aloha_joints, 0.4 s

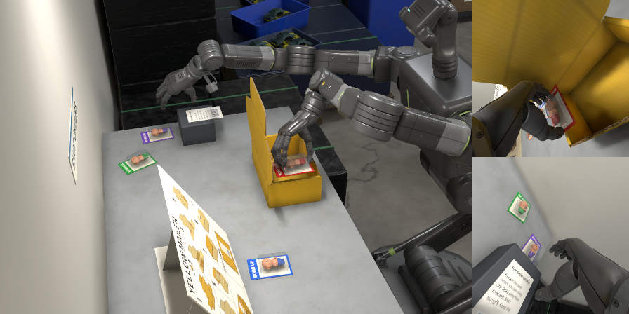R joints 97 29 -62 44 42 -70 -2, 763 -390 120, 4 -43 -90, 100 9 0, 86, tips 15 -4 124, 21 97 125, 4 97 125, -13 97 122, -27 96 106. L joints 128 8 -104 104 77 -99 83, 483 30 130, -1 44 -90, -100 -1 0, 65, tips 16 -7 125, 21 -87 125, 4 -87 125, -12 -87 122, -27 -84 109. Torso joints 169. Base. Camera 842 1309 1085, -12 -81 -58, -98 18 -5
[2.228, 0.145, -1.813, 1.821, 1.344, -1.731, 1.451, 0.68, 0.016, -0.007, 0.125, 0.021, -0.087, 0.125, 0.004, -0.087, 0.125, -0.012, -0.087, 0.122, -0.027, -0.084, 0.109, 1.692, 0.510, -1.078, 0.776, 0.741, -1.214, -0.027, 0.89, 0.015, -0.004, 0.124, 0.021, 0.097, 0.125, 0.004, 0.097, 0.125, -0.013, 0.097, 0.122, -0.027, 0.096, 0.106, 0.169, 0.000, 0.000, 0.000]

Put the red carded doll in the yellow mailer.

[2.194, 0.063, -1.820, 1.752, 1.317, -1.712, 1.457, 0.53, 0.015, -0.017, 0.125, 0.021, -0.082, 0.126, 0.004, -0.083, 0.125, -0.012, -0.085, 0.122, -0.027, -0.084, 0.109, 1.688, 0.507, -1.079, 0.773, 0.740, -1.211, -0.025, 0.89, 0.015, -0.004, 0.124, 0.021, 0.097, 0.125, 0.004, 0.097, 0.125, -0.013, 0.098, 0.122, -0.028, 0.098, 0.106, 0.171, 0.000, 0.000, 0.000]
